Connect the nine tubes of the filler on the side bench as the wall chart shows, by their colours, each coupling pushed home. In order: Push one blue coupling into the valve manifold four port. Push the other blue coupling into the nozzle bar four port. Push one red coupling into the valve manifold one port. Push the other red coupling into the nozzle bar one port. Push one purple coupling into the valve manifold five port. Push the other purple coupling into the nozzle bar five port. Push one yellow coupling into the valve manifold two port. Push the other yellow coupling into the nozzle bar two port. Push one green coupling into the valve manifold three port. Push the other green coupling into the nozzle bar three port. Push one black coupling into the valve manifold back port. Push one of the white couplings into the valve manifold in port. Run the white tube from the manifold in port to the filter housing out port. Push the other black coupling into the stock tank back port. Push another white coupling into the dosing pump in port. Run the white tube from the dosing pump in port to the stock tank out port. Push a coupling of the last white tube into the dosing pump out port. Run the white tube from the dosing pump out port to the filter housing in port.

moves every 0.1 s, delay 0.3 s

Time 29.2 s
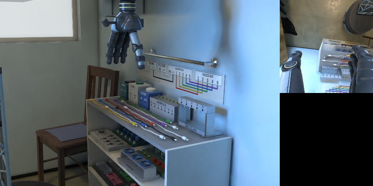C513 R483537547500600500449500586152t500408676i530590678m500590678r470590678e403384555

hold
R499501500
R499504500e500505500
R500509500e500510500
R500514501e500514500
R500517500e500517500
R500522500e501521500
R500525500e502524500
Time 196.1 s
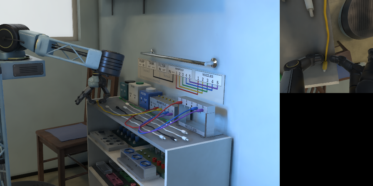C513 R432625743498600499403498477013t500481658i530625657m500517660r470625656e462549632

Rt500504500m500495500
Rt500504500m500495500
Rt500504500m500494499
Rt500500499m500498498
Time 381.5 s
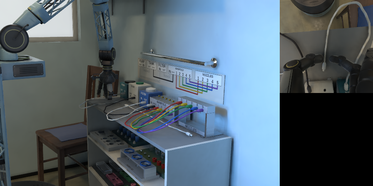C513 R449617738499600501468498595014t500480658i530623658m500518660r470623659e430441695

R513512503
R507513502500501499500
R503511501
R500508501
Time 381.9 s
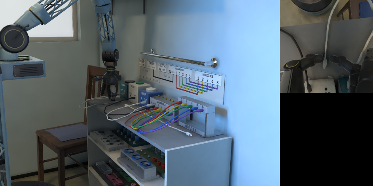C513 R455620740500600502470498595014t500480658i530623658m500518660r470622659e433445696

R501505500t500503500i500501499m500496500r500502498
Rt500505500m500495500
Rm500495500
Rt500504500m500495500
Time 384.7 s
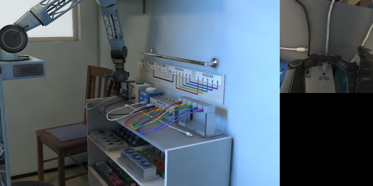C513 R468615742501600500447500585000t500488658i530603673m500507660r470601675e438448688

Rt500516489i500498500m500475482r500506496
Rt500517488i500498501m500473480
Rt500518487i500497501m500472478
Ri500497501
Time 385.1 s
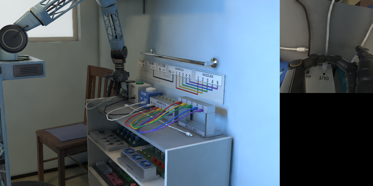C513 R468615742501600501447500585000t500488658i530599675m500506660r470602674e438448688

R501500501t500518488m500473480
R503500502t500516489i500499501m500475482
R504500503t500516490
R504500502t500513491i500498501m500478485r500504498
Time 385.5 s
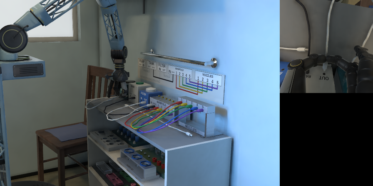C513 R468615742501600500448500585000t500489658i530595676m500506660r470603674e438448688

R504500502t500510494i500496501m500483490r500503498
R505499502t500509495i500498501m500486492r500503498
R505499503
R504500503i500502499r500499500
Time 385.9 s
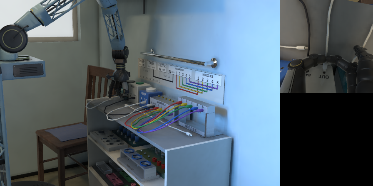C513 R470615743501600500448500585000t500489658i530593677m500506660r470604673e439449688

R503501502r500499500
R502501501i500502499r500498501
R502501501r500496502
R502502501
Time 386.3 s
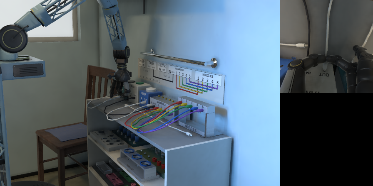C513 R472615744501600500448500585000t500488658i530592677m500507660r470604672e440450688

R502502501
R502502501t500510494m500484490r500497501
R502502501t500512492m500481487
R503502501t500514491m500479485r500496502
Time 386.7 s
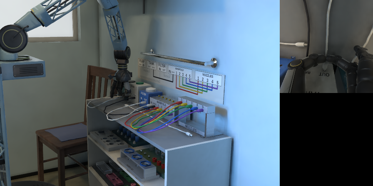C513 R473616745501600500448500585000t500488658i530594677m500507660r470601674e440451688

R503501501t500515490m500476483r500495502
R503500501t500517488m500474480r500494503
R504499501t500519487m500471478
R505499502
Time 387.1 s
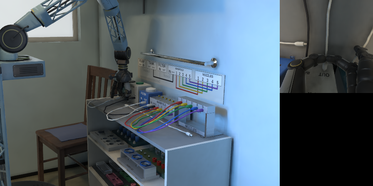C513 R473617745501600501447500585000t500489658i530594677m500507660r470601673e441451688

R506498502
R508498503
R508499502
R509499503
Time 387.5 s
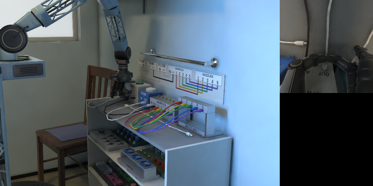C513 R474616746501600501446500584000t500489658i530594677m500507660r470599674e441452688

R511499503
R512499504
R513498505
R511498504
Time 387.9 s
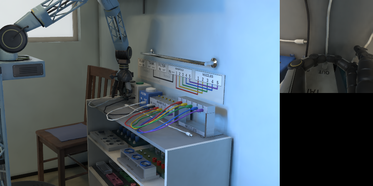C513 R475616746501600500446500584000t500489658i530594677m500507660r470600674e441452688

R511498504
R501501500500500500500
R501500500500501500500
hold
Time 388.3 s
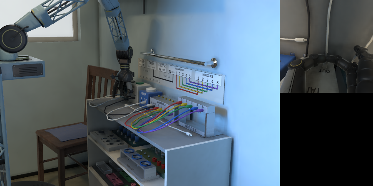C513 R476616747501600500446500584000t500489658i530594677m500507660r470600674e442453688

hold
hold
hold
R501499499
R499499498
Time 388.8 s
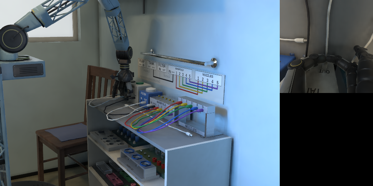C513 R476616747501600501446500584000t500489658i530594677m500507660r470600674e442453688

hold
hold
R500500498t500518487i500501499m500472478r500496502
Rt500512491i500509496m500480485r500503499
Rt500501497i500517491m500497495r500506497
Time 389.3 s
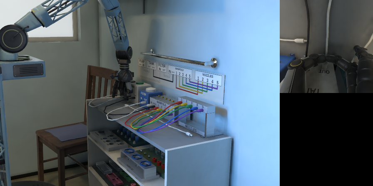C513 R475616747501600501447500585000t500489658i530594677m500506660r470600674e441452688

Rt500492500i500522487m500509499r500519487
Rt500491500i500520487m500511500r500518487
Rt500492500i500520484m500510500r500516488
R499499500t500496500i500518484m500505501r500508493
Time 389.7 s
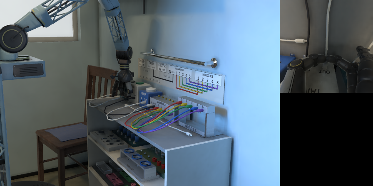C513 R475616746501600501447500585000t500488657i530604672m500508660r470606671e442452688

Rt500499500i500513487m500501500
R500497500i500512487m500499500r500501499
R499487499
R496475497499501500500i500508491
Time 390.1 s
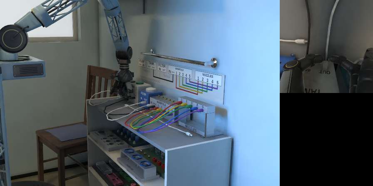C513 R475616746501600500447500585016t500480657i530624657m500519660r470624658e441452688

R494463489493501497500i500506493
R495458480487501495500i500505494
R503463469485503493500i500503496
R512473459486506493500i500500499
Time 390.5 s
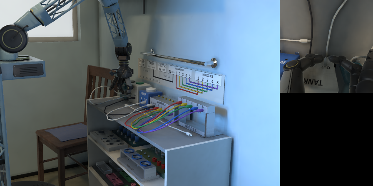C513 R474608744502600498448502585015t500480658i530629653m500518660r470625657e439448686

R517481454486506493500i500498502
R519487452486504492500i500498502
R519492451485503492500
R519496450485501492500i500502498
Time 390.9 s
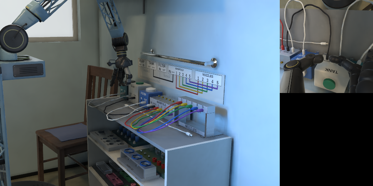C513 R477594730511597478454524585015t500480658i530626656m500518660r470625657e426435690

R519499450485500492500
R518503453485500492500
R515517464489500494500
R511531478494500497500
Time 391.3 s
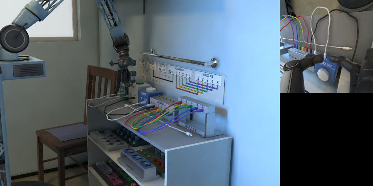C513 R485591708520589459460546579015t500480658i530623658m500518660r470625657e422433693

R506531489
R501524497
R499516500
R500512500
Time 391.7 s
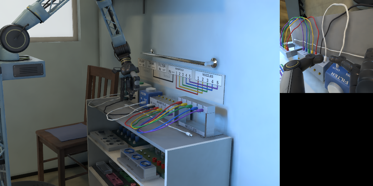C513 R490599694525581448464558573015t500480658i530623658m500518660r470625657e426439700

R500507499
R498503499
R495501498
R493500496
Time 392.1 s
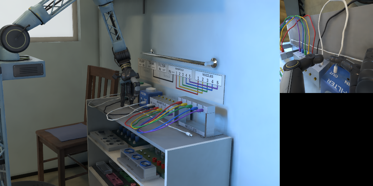C513 R491606694526581447464559572015t500480658i530623658m500518660r470625657e429445703

R490500494
R488500494
R487500494
R488499494
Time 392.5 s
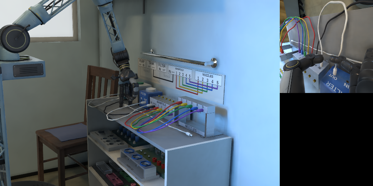C513 R488606692526581447464559573015t500480658i530623658m500518660r470625657e429445703

R493499496499500500500
R498498499
R501494500
R501486500
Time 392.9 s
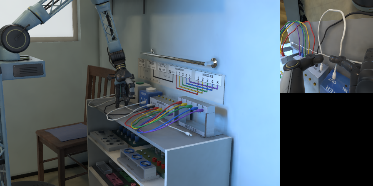C513 R483606690526581447464559572015t500480658i530623658m500518660r470625657e427443704

R501477502501496503500
R501472504501491508500
R500481504502484513500
R499494506503478518500
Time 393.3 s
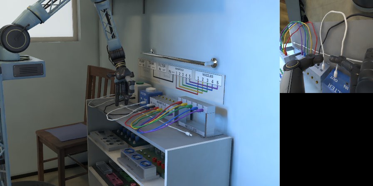C513 R483602690526581447463559572015t500480658i530623658m500518660r470625657e425441703

R498501507504475519500
R498502507505474518500
R498502506506473517500
R499503506507472517500
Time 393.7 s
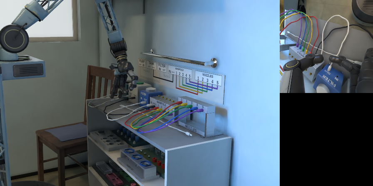C513 R483595693521588457434545560015t500480658i530623658m500518660r470625657e424433691

R499503506508472516500
R499504506509472514500
R499505505509471512500
R499507505510470511500
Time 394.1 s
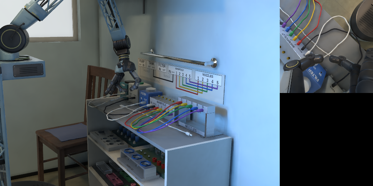C513 R482596696512595472406521529015t500480658i530623658m500518660r470625657e428432675

R499508505511470510500
R498517508510474508500
R497529514508481506500
R497534515505489503500
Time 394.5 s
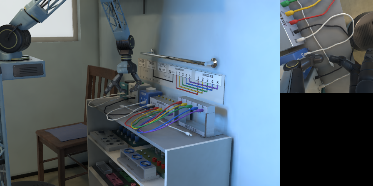C513 R481599699504599489401502486015t500480658i530623658m500518660r470625657e434436656

R498528511503496501500
R498517506501499500500
hold
R499501500
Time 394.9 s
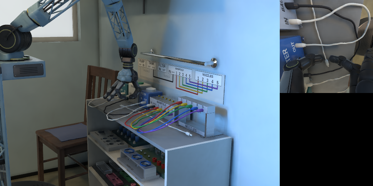C513 R480610704498600498407498462015t500480658i530623658m500518660r470625657e443447646

hold
hold
R498504505500494500500
R495509512501485500500
